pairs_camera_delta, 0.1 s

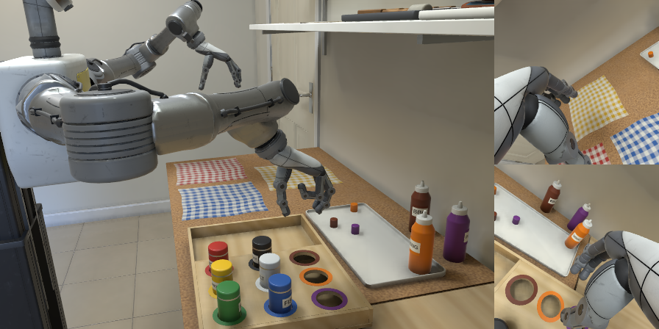R 113 88 884, 5 95 32, 98 -10 15, 51, tips 13 17 134, 26 85 135, 7 85 135, -11 43 72. L -91 -265 1416, 5 95 32, -97 12 -23, 104, tips 9 10 133, 25 -112 135, 6 -113 135, -11 -113 131. Base. Camera 568, -4 -95 -32

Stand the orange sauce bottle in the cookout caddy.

R: position x=+6 y=+3 z=+2 rotation rx=+0.0 ry=-0.1 rz=+0.4 grip=+1 thumb thumb_x=+0 thumb_y=+0 thumb_z=+0 index index_x=+0 index_y=+1 index_z=+1 middle middle_x=+0 middle_y=+0 middle_z=+0 ring ring_x=+0 ring_y=+0 ring_z=+0 | L: position x=+7 y=+2 z=+2 rotation rx=+0.0 ry=-0.1 rz=+0.3 | base forward=+36 left=-6 turn_left=+0.0
